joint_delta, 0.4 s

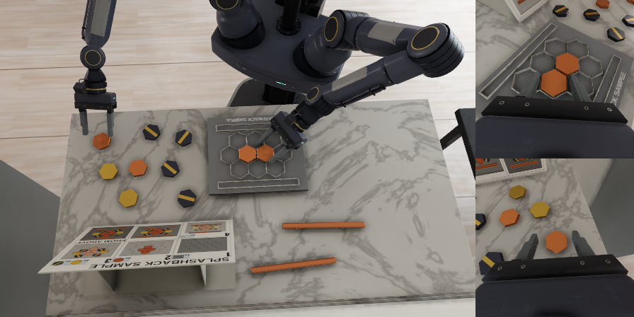R joints 57 44 40 90 2 14 113, 610 -385 52, 72 27 -64, 35 -93 0, 67. L joints 32 38 32 136 0 -28 126, 450 112 41, 65 -43 -63, -55 -83 0, 58. Torso joints 537. Base. Camera 897 208 1091, -34 -15 -93, -41 91 1

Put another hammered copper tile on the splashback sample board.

R493547493475493491478474 L521424535463511620516475 B500500500
